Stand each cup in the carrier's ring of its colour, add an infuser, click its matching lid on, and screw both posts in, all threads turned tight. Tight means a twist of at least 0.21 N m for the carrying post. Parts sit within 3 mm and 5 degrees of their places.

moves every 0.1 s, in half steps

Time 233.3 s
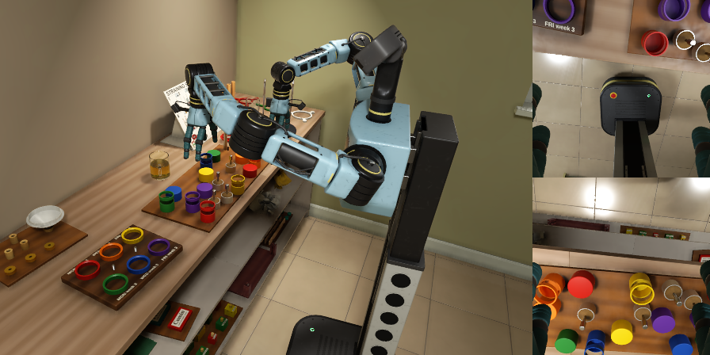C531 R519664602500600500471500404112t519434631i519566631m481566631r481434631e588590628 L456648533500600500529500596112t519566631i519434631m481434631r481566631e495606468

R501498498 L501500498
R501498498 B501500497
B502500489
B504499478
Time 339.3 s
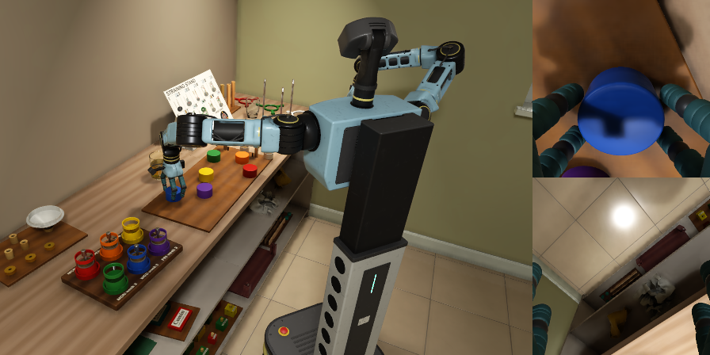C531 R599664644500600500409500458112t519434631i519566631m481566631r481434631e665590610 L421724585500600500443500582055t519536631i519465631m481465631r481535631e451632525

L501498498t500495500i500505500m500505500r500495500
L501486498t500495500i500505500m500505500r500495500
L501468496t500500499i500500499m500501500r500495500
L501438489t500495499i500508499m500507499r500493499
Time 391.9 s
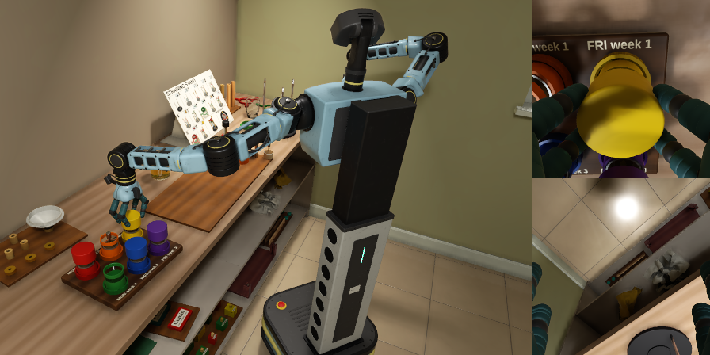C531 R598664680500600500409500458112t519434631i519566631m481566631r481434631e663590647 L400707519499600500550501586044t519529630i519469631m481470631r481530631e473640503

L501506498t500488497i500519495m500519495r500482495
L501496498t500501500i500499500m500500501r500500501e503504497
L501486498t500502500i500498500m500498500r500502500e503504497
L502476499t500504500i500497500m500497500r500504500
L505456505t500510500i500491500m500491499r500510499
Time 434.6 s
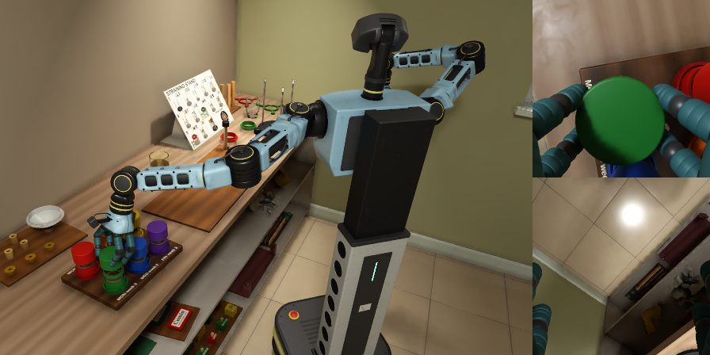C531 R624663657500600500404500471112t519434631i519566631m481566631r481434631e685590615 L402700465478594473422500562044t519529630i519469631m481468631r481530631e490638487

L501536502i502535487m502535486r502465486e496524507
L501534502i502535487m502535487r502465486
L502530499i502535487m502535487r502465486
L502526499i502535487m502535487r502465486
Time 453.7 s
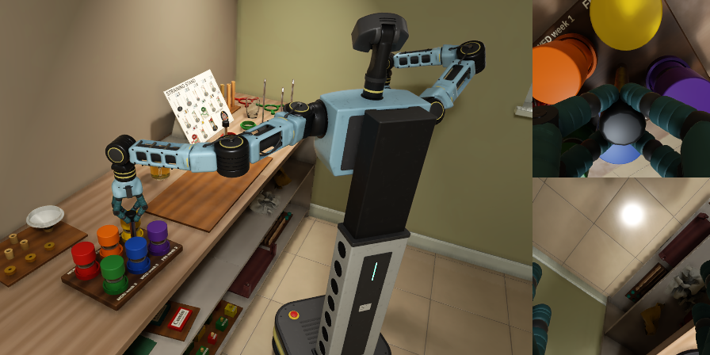C531 R624664657500600500404500471112t519434631i519566631m481566631r481434631e685590615 L406693502500600500595500532000t520507629i519491630m481489630r481513631e482633493

L502502499500608500500
hold
hold
hold
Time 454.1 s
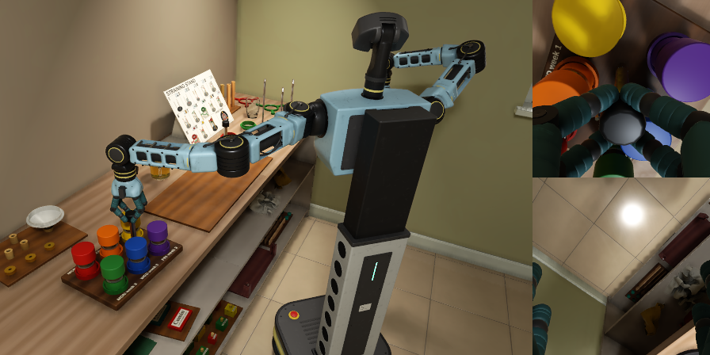C531 R624664657500600500404500471112t519434631i519566631m481566631r481434631e685589615 L406693502500600500600500495000t520507629i519491630m481489630r481513631e482634493

hold
hold
L503498497500490500500t499492496i500517491m500518491
L503494495500474500500t499497498i500511494m500512494r500487494
L503494495500436500500t499506501i500499499m500500499r500498499
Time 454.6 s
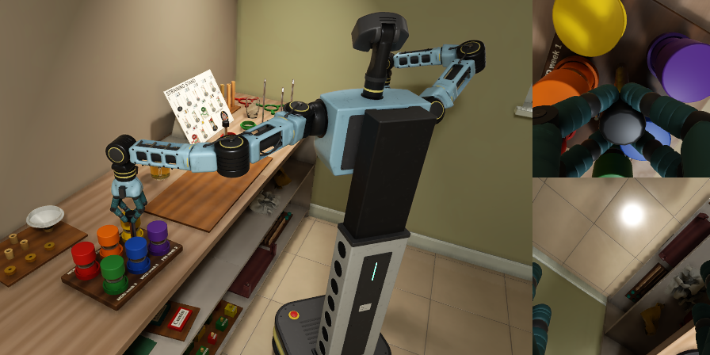C531 R624664657500600500404500471112t519434631i519566631m481566631r481434631e685589615 L406693502500600500600500499001t520507629i519490630m481488630r481513631e482633493

L503494495500396500500t499512502i500490501m500492501r500507500e502500499
L503494497501366502500t499512502i500489501m500491501r500507500
L503496497501350502500t499511502i500489502m500492501r500507501e502506499
L504496499501346502500t499505501i500495501m500496501
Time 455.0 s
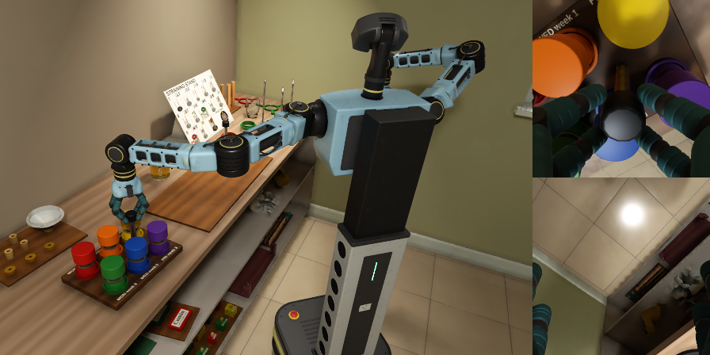C531 R624663657500600500404500471112t519434631i519566631m481566631r481434631e685590615 L406692502500600500582500557024t519520631i519480631m481481631r481519631e482633493

L502498499501344502500t499501500i500499500m500499500r500501500e500508500
L502498499500344500500t500498500
L502498499500344500500e501508502
L504498499500344500500t500499500
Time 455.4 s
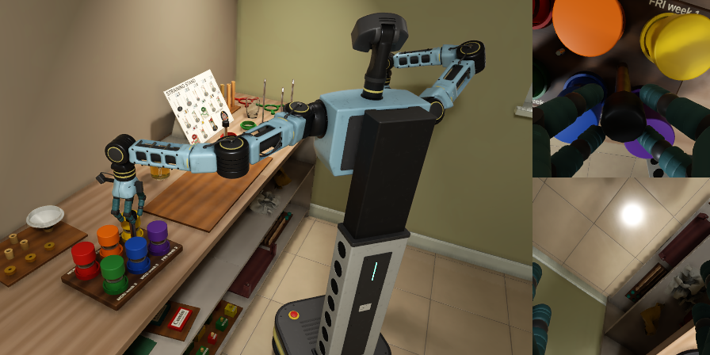C531 R624664657500600500404500471112t519434631i519566631m481566631r481434631e685590615 L406692502500600500523500597026t519521631i519479631m481480631r481520631e482634493

L502498499501344502500e502514501
L502498499501344502500
L502498499501346502500
L504500499500346500500e500506500
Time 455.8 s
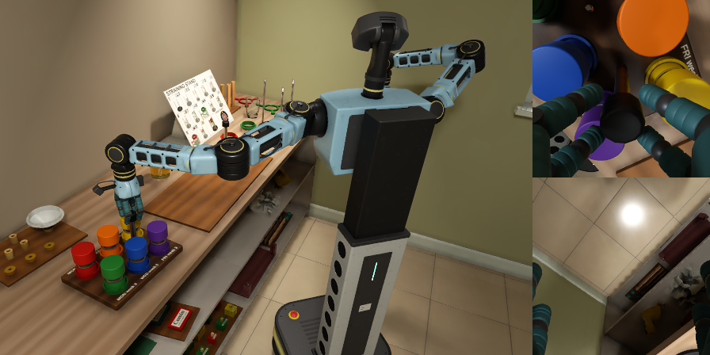C531 R624663657500600500404500471112t519434631i519566631m481566631r481434631e685589615 L406692502500600500435500576025t519520631i519479631m481480631r481520631e482636493

L504500499500346500500
L502498499500344500500e501510502
L502498499500344500500
L502498499500344500500e499514504
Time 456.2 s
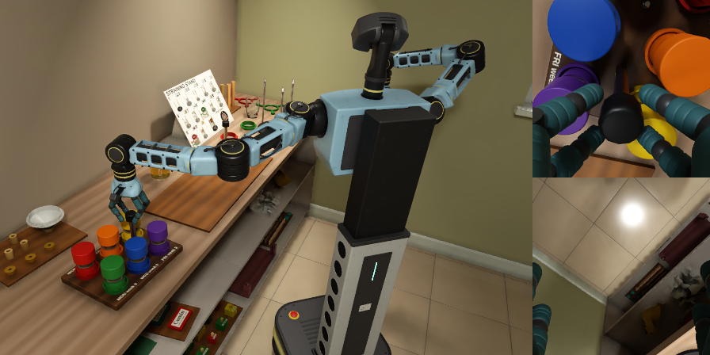C531 R624663657500600500404500471112t519434631i519566631m481566631r481434631e685589615 L406692501500600500400500503025t519520631i519479631m481480631r481520631e482637493

L502498499500344500500
L502498499500344500500
L502498499500344500500e499514504
L502498501500344500500
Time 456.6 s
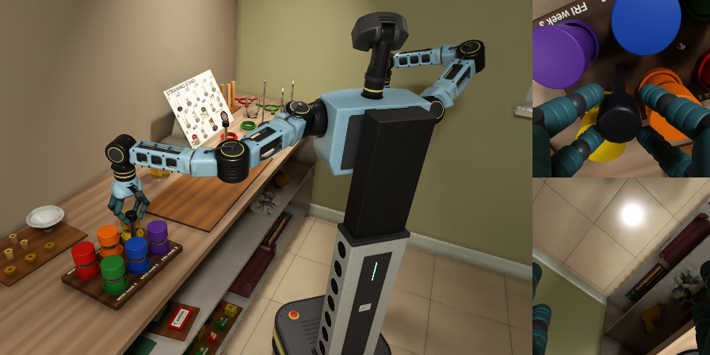C531 R624663657500600500404500471112t519434631i519566631m481566631r481434631e685589615 L406692501500600500431500428025t519520631i519479631m481480631r481520631e482638494

L502498501500344500500
L502498499500344500500e499512504
L502498499500344500500
L502498499500344500500e500518506
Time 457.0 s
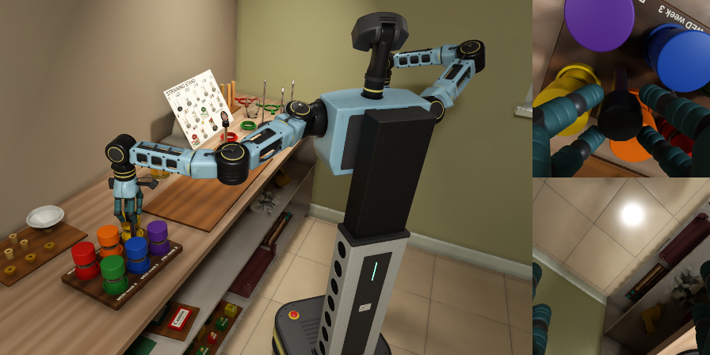C531 R624663657500600500404500471112t519434631i519566631m481566631r481434631e685589615 L406692502500600500507500400025t519520631i519479631m481480631r481520631e482640494

L504498499500344500500
L502498499500346500500
L504498499500352500500e501514504
L502498499498392501500
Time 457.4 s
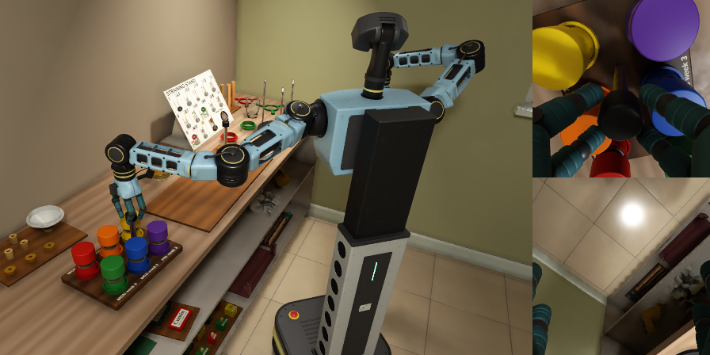C531 R624663657500600500404500471112t519434631i519566631m481566631r481434631e685589615 L406692502500600500578500438025t519520631i519479631m481480631r481520631e482642495

L502498499499436502500
hold
hold
L504498499500498500500
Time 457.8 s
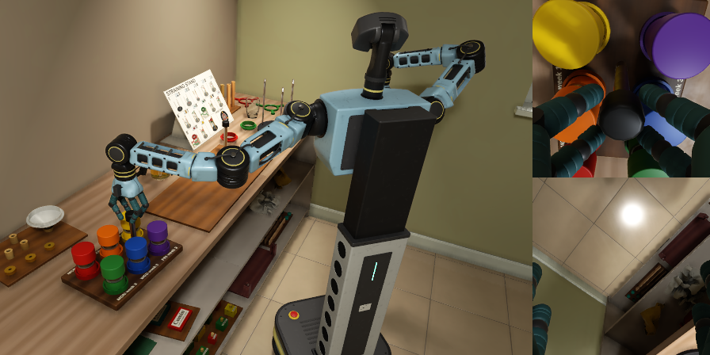C531 R624663657500600500404500471112t519434631i519566631m481566631r481434631e685589615 L406692502500600500592500462025t519520631i519479631m481480631r481520631e482643495

hold
Lt500494500i500505500m500505500r500495500
L502500499500504500500
L502500499500506500500t500494500i500505500m500505500
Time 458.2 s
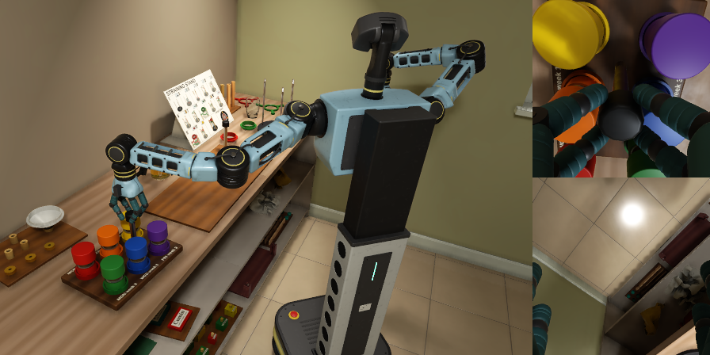C531 R624663657500600500404500471112t519434631i519566631m481566631r481434631e685589615 L406692502500600500592500461016t519515631i519483631m481483631r481516631e482643495

L502498499500510500500t500494500i500505500m500505500r500495500
L502498499500512500500t500499500i500505500m500505500r500495500
L501498498500526500500i500500499m500503500r500495500
L501498498500544500500t500495498i500504498m500504498r500497499
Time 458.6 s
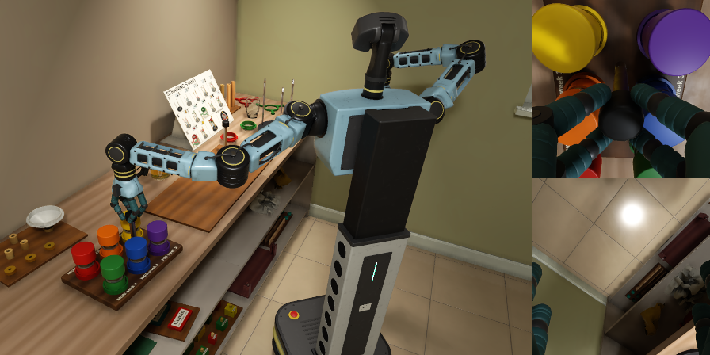C531 R624664657500600500404500471112t519434631i519566631m481566631r481434631e685589615 L406692502500600500590500456014t519514632i519485632m481486632r481513631e482643495

L502498499500578500500t500490496i500512495m500510495r500491496e499496498
L502498499502610499500t500488495i500517493m500514493r500487493
L502498499502634499500r500487494
L502498499500646500500t499489496i500517493m500514494r500486494e499488496
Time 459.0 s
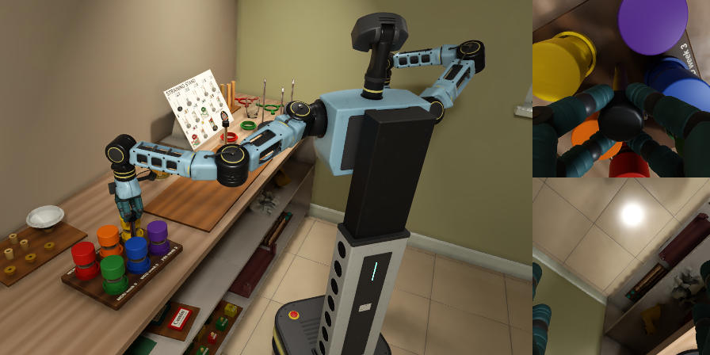C531 R624663657500600500404500471112t519434631i519566631m481566631r481434631e685590615 L406692502500600500558500418008t520511630i519487630m481490630r481510630e482642494

L504496499500650500500t499488495i500519492m500515494r500486494
L504496499500652500500t499487494i500521490m500517492r500484492
L504498499500652500500e499492498
L503498497500652500500
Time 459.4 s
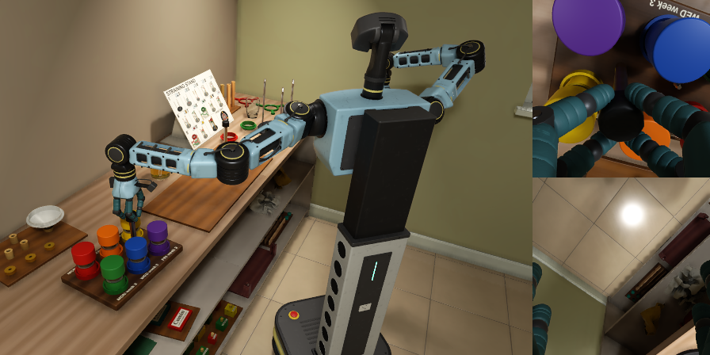C531 R624663657500600500404500471112t519434631i519566631m481566631r481434631e685589615 L406692502500600500471500404007t520510630i519487630m481490630r481509629e482639494

L503498497500652500500
L503498497500652500500e499490498
L503498497500652500500
L503498497500652500500
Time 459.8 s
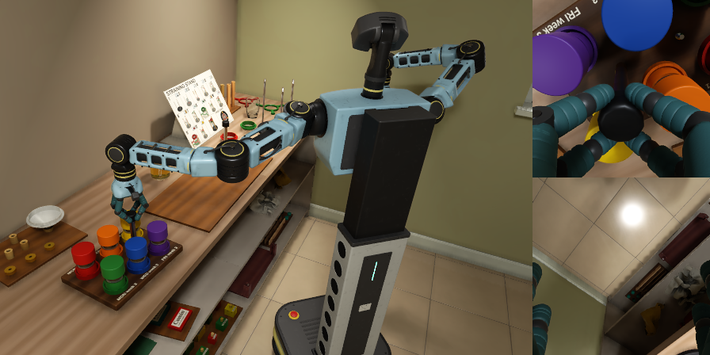C531 R624664657500600500404500471112t519434631i519566631m481566631r481434631e685589615 L406692502500600500415500447007t520510630i519487630m481490630r481509629e482638494

L503498497500650500500e499492498
L503498497500650500500
L503498495500650500500e499494498
L501498496500652500500
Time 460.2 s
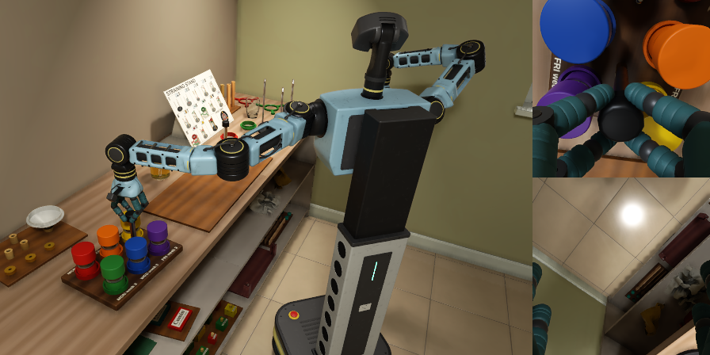C531 R624664657500600500404500471112t519434631i519566631m481566631r481434631e685589615 L406692502500600500406500534007t520510630i519487630m481490630r481509629e482636493

L501498496500652500500e500496500
L501498496500652500500
L501498496500652500500
L501498496500652500500e501492498
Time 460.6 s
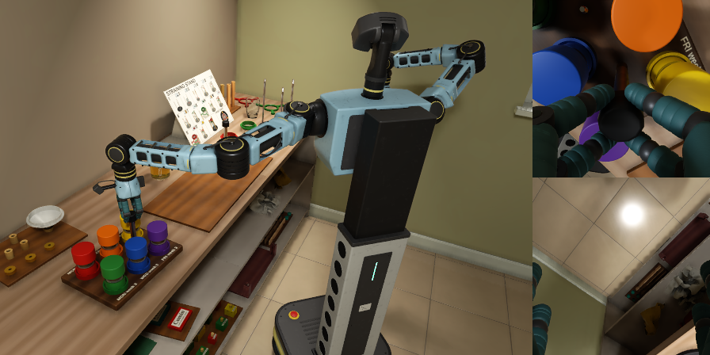C531 R624664657500600500404500471112t519434631i519566631m481566631r481434631e685589615 L406692502500600500451500587007t520510630i519487630m481491630r481509629e482635493

L501498496500652500500
L501498498500652500500e499496498
L501498498502652499500
L499498498502652499500e501502502
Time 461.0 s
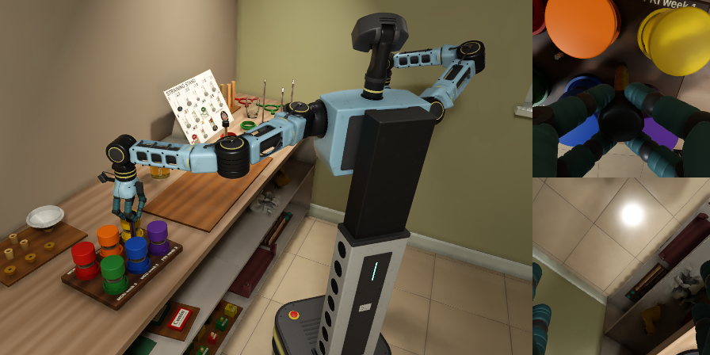C531 R624664657500600500404500471112t519434631i519566631m481566631r481434631e685590615 L406692502500600500540500592007t520510630i519487630m481491630r481509629e482634493

L499498498500652500500
L501498498500652500500
L501498498500652500500e500498500
L502498499499644498500
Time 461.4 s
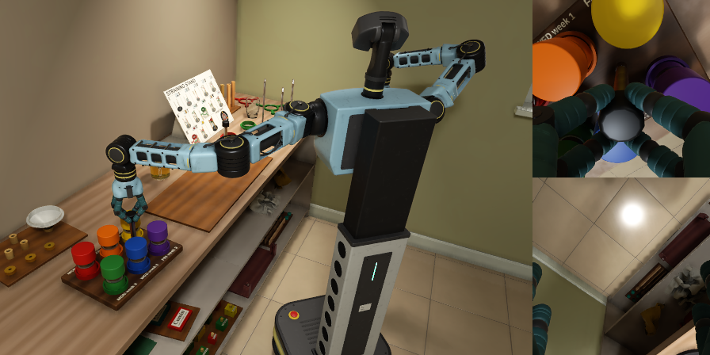C531 R624664657500600500404500471112t519434631i519566631m481566631r481434631e685589615 L406692502500600500594500534007t520510630i519487630m481491630r481509629e482633493

L502498499500606500500
L502498499500562500500
hold
Lt498491496i500514494m500511495r500490495
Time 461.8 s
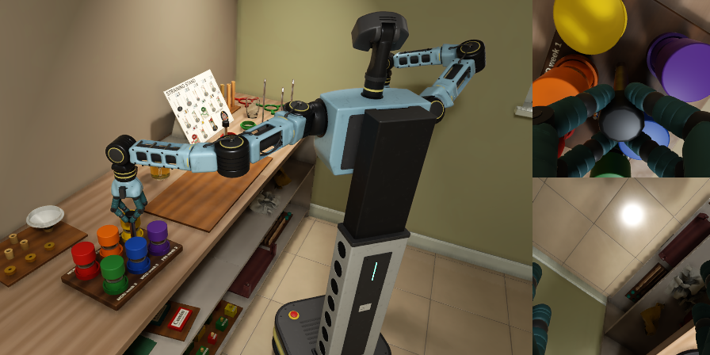C531 R624663657500600500404500471112t519434631i519566631m481566631r481434631e685589615 L406692502500600500600500498007t520510630i519487630m481491630r481509629e482633493

hold
hold
L502498499500490500500i500514494m500510495
L502496499500474500500t499496498i500509496m500506497r500495497
L502496499500436500500t499504500i500500499m500496500r500504500
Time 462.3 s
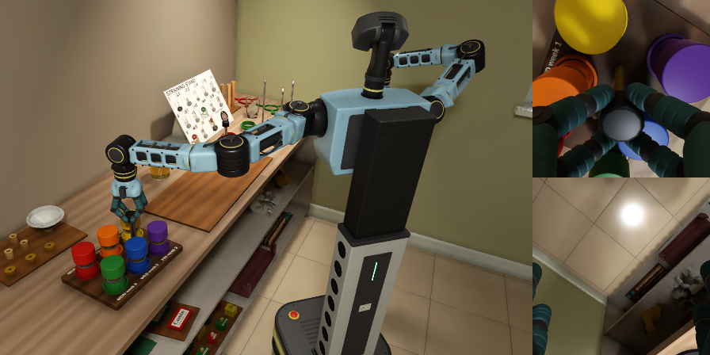C531 R624663657500600500404500471112t519434631i519566631m481566631r481434631e685589615 L406692502500600500600500502008t520511630i519487630m481490630r481510629e482633493

L502498499500396500500t499509501i500493501m500490501r500510502e500504500
L502498501500366500500t499509501i500492501m500489501r500510502
L504498501500352500500t499507501i500492501m500491501r500509502e500508500
L504498499498348501500t499503500i500496500m500496500r500505500
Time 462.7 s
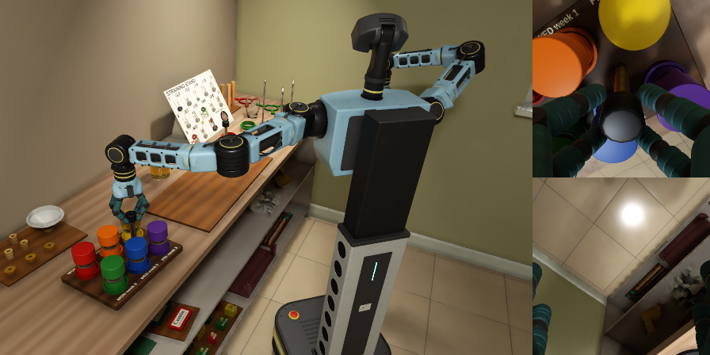C531 R624664657500600500404500471112t519434631i519566631m481566631r481434631e685590615 L406692502500600500581500559024t519520631i519480631m481480631r481519631e482633493

L502498499498346501500t500500499i500499500m500499500r500501500e502508501
L502498499499344502500t500499500
L502498499501344502500t500499500e502510499
L502498499501344502500
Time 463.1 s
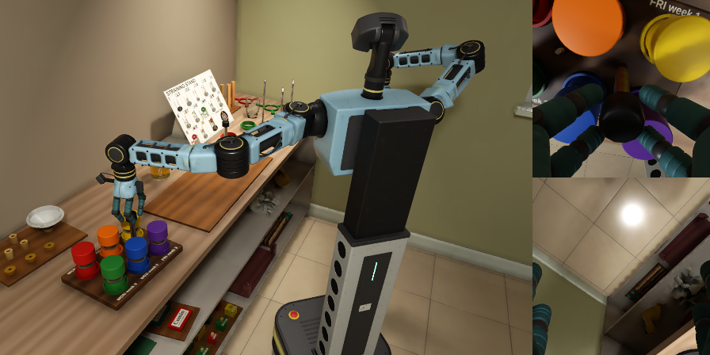C531 R624663657500600500404500471112t519434631i519566631m481566631r481434631e685589615 L406692502500600500511500599026t519521631i519479631m481479631r481521631e482634493

L504498499501346502500e500510500
L502498499500346500500
L502498499500346500500e501508502
L502498499500344500500
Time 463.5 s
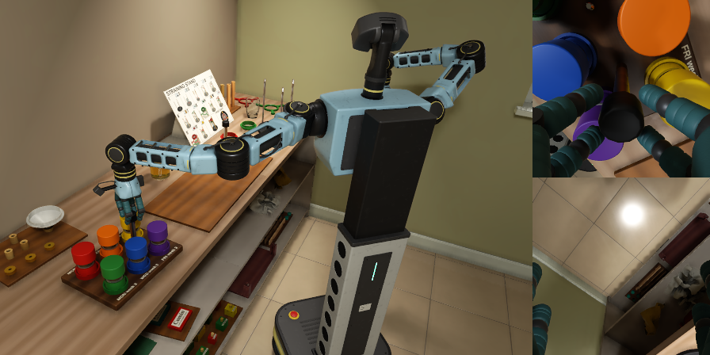C531 R624663657500600500404500471112t519434631i519566631m481566631r481434631e685589615 L406692502500600500434500575025t518520631i519479631m481479631r481521631e482635493

L502498499500344500500e501510502
L504498499500344500500
L504498499500346500500e501510502
L502498499498346501500
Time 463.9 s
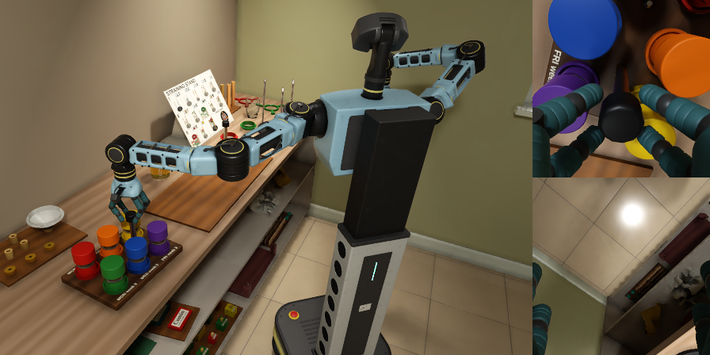C531 R624663657500600500404500471112t519434631i519566631m481566631r481434631e685590615 L406692502500600500401500512025t518520631i519479631m481479631r481521631e482637493

L502498499498346501500e499514504
L502498499498344501500
L502498499501344502500
L502498499501344502500e501512502
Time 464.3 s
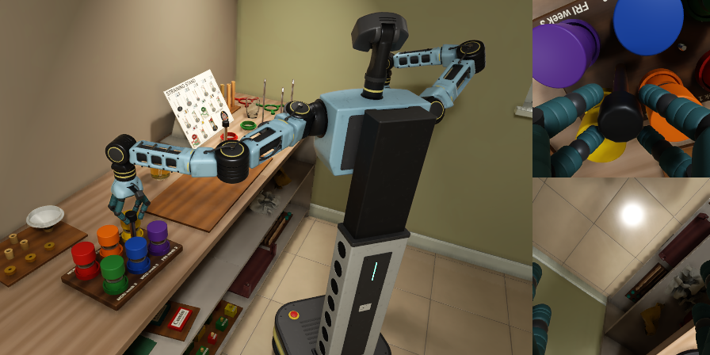C531 R624664657500600500404500471112t519434631i519566631m481566631r481434631e685589615 L406692502500600500424500435025t518520631i519479631m481479631r481521631e482638494

L502498499501346502500
L502498499500346500500e500516506
L502498499500346500500
L502498499500344500500
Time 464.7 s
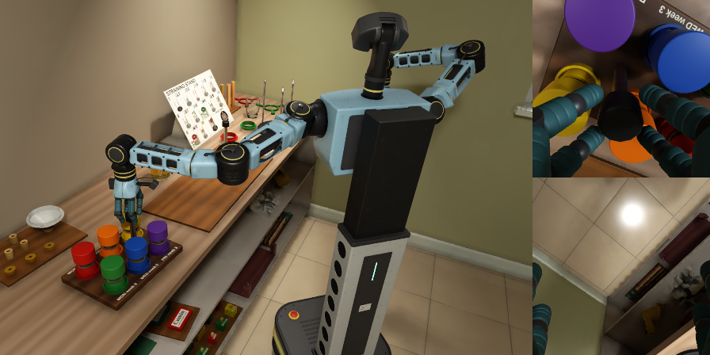C531 R624663657500600500404500471112t519434631i519566631m481566631r481434631e685589615 L406692502500600500508500400025t518520631i519479631m481479631r481521631e482640494

L502498499501344502500e501516504
L502498499501344502500
L504498499501354502500
L504498499500392500500
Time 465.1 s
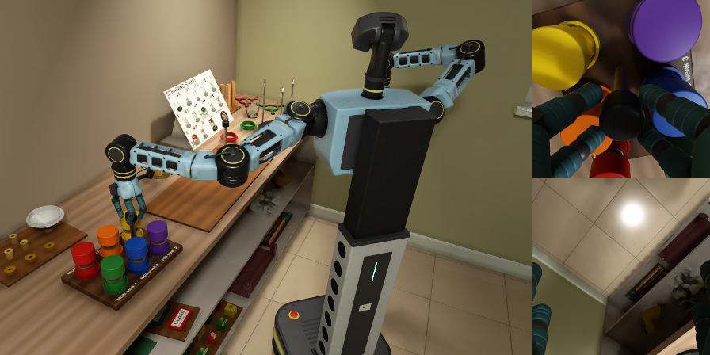C531 R624664657500600500404500471112t519434631i519566631m481566631r481434631e685589615 L406692502500600500579500438025t518520631i519479631m481479631r481521631e482642495

L504498499500436500500
hold
hold
hold
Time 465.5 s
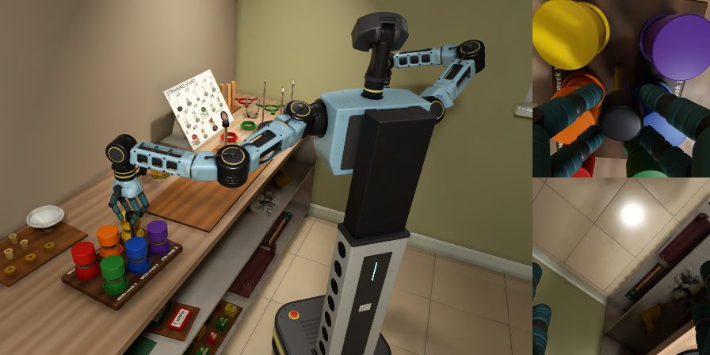C531 R624663657500600500404500471112t519434631i519566631m481566631r481434631e685589615 L406692502500600500593500462025t518520631i519479631m481479631r481521631e482642495

hold
L502500499500504500500t500495500i500505500m500504500r500495500
L502500499500506500500
L500498500500510500500t500495500i500505500m500504500r500495500
L502498499500514500500t500495500i500505500m500504500r500495500
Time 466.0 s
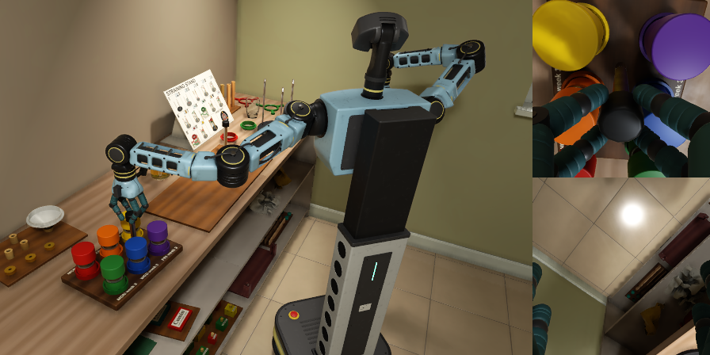C531 R624663657500600500404500471112t519434631i519566631m481566631r481434631e685589615 L406692502500600500592500461017t518516631i519483631m481482631r481517631e482642495

L502498499500526500500t500497500i500505500m500504500r500495500e501504502
L502498499500544500500t500501500i500505500m500504500r500495500
L502498499500578500500t500501500i500500499m500504501r500500499
L502498499500610500500t500494498i500508497m500506498r500492497e501490496
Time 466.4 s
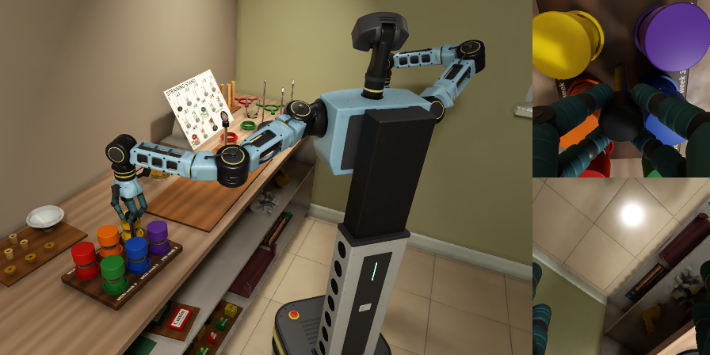C531 R624664657500600500404500471112t519434631i519566631m481566631r481434631e685589615 L406692502500600500585500447013t519515631i519486632m481486631r481514632e482642495

L502500499500634500500t500488496i500514494m500511495r500486494
L502498499500646500500t500487495i500518492m500513493r500482492e499488496
L502498499500650500500t500488495i500519492m500515493r500482492
L502498499500652500500t499488494i500520490m500516492r500481491e499494498
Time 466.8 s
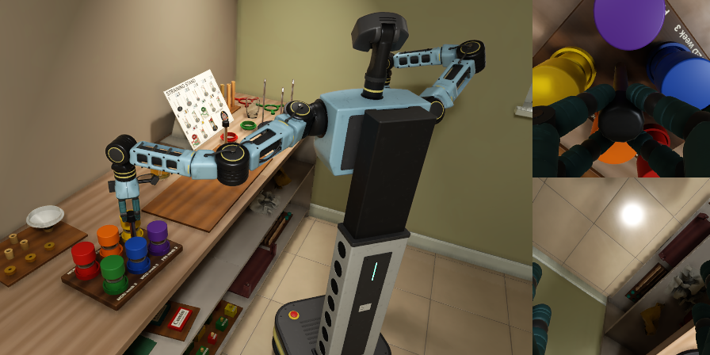C531 R624663657500600500404500471112t519434631i519566631m481566631r481434631e685589615 L406692502500600500522500402007t519511630i519488631m481489630r481511630e482640494

L502498499500652500500m500516492r500482491
L502498499500652500500
L502498499500652500500e499490498
L502498499500652500500
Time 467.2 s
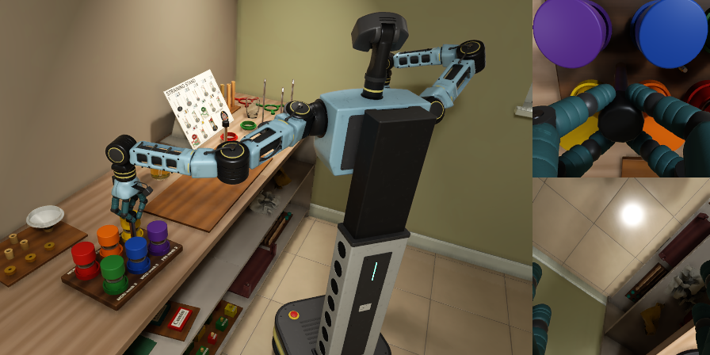C531 R624663657500600500404500471112t519434631i519566631m481566631r481434631e685589615 L406693502500600500444500417007t519510630i519488631m481489630r481510630e482639494

L502498499500652500500
L502498499500652500500e499490498
L502498499500652500500
L502498499500652500500e500498500
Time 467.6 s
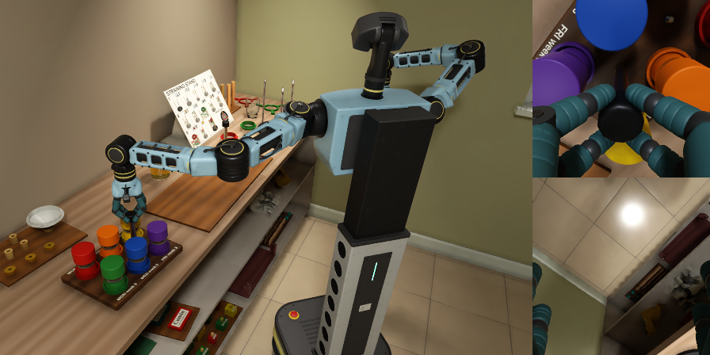C531 R624664657500600500404500471112t519434631i519566631m481566631r481434631e685589615 L406693502500600500403500474007t519510630i519488631m481489630r481510630e482637493

L501498498500652500500
L501498498500652500500
L501498498500652500500e499490498
L501498498500652500500
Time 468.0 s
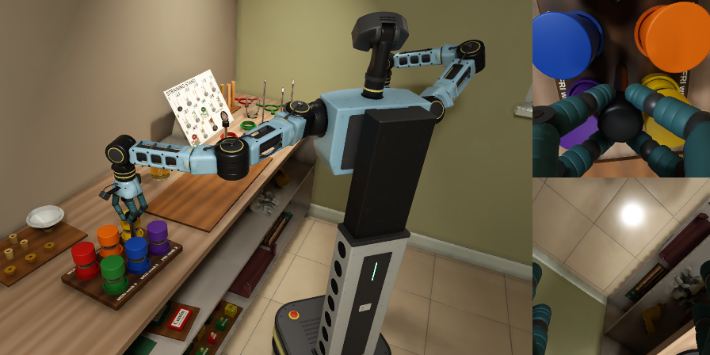C531 R624664657500600500404500471112t519434631i519566631m481566631r481434631e685589615 L406693502500600500421500561006t519510630i519488631m481489630r481510630e482636493

L501498498500652500500e502500499
L501498498500652500500
L501498498500652500500
L501498498500652500500e499492498
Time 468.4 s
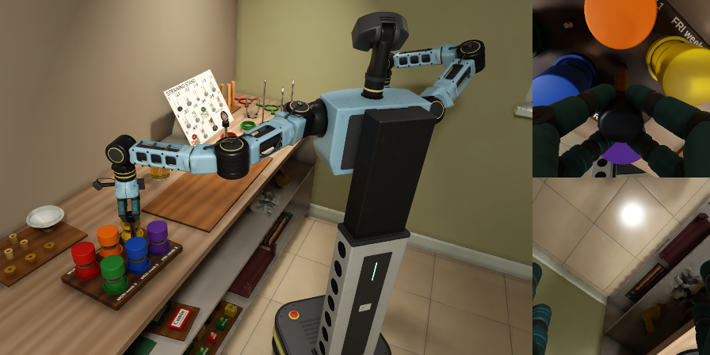C531 R624663657500600500404500471112t519434631i519566631m481566631r481434631e685589615 L406693502500600500490500600006t519510630i519488630m481489630r481510630e482635493

L501498498500652500500
L501498498500652500500e499496498
L501498498500652500500
L502498499500652500500e502502499
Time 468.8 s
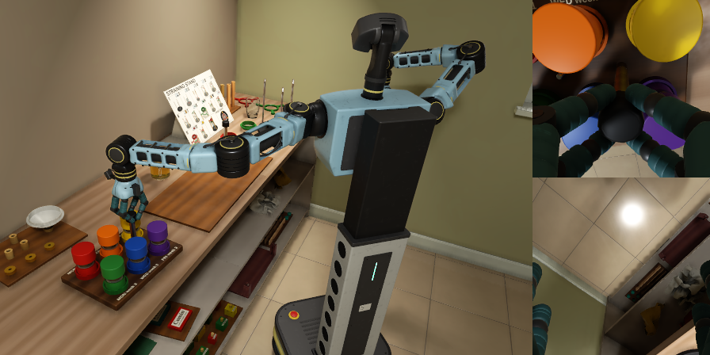C531 R624664657500600500404500471112t519434631i519566631m481566631r481434631e685590615 L406693502500600500566500575006t519510630i519488630m481489630r481510630e482634493

L500498500500650500500
L500498500501644498500
L500498500499606498500t499489495i501520490m501517491r501483491
L502498499500562500500
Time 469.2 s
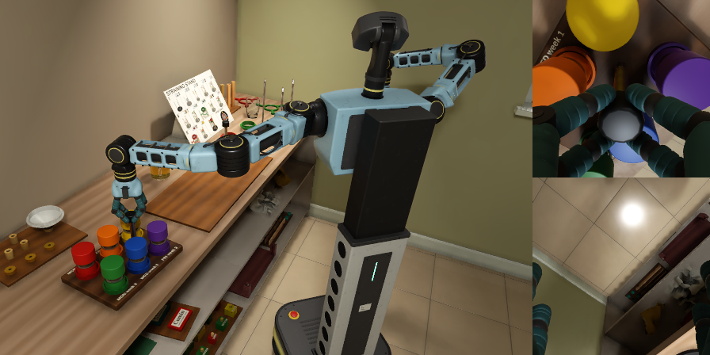C531 R624663657500600500404500471112t519434631i519566631m481566631r481434631e685589615 L406693502500600500600500509006t519510630i519488630m481489630r481510630e482633493

L502498499500526500500
Li501520490m501516492r501483492
Lt499493498i501514494m501510495r501489495
Li501514494m501510495r501489495
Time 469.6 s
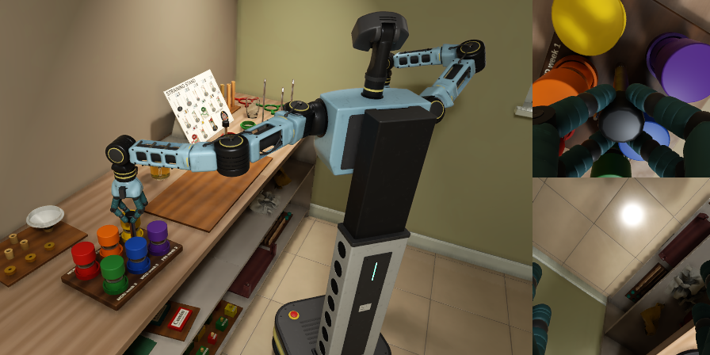C531 R624663657500600500404500471112t519434631i519566631m481566631r481434631e685589615 L406693502500600500600500498007t519511630i519488630m481489630r481511630e482633493

L502498499500498500500t499495498i501511495m501508496r501491496
L502498499500490500500t500498499i500504499m500503499r500497499
L502498499500474500500t500501499i500499500m500499500r500501500
L502498499501436502500t500502500i500497500m500497500r500503500e501506498
